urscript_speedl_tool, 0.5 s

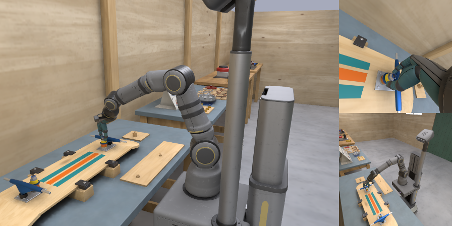R -292 449 1099, 1 100 -2, -60 2 80, 14, tips 12 20 105, 13 58 106, 5 36 60. Base. Camera 559, 0 29 96, 100 -1 0

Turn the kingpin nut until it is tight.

speedl(in_tool([0.000, 0.002, -0.001, -0.01, 0.00, -1.57]), a=5)
rq_move(212)
set_thumb([0.000, 0.000, 0.000])
set_index([0.000, 0.000, 0.000])
set_middle([0.001, -0.001, 0.002])
set_base([0.000, 0.000, 0.000])
